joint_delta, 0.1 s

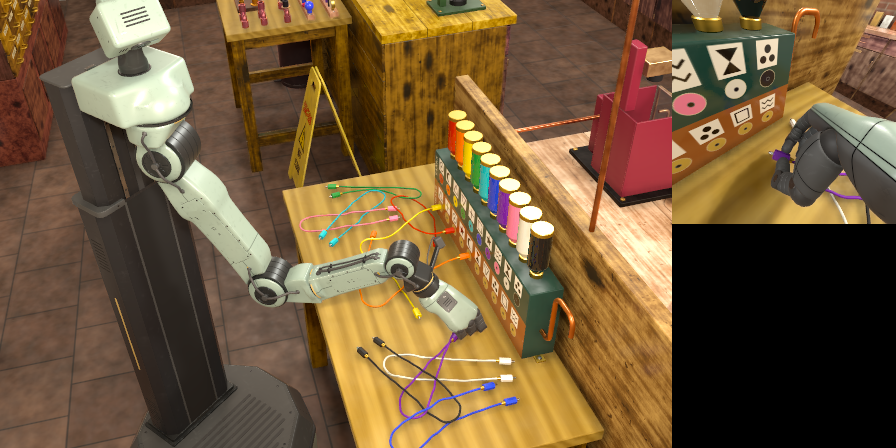R joints -24 23 93 1 -79 44, 668 309 57, -4 45 -89, 98 -17 -13, 1, tips 23 41 129, 25 69 131, 8 53 82, -14 50 73. Torso joints 573. Base. Camera 1251 -811 1331, -52 60 -61, 78 62 -6

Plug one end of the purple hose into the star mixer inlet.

R434483571428445590499t501510495i502489494m500500499r500500499
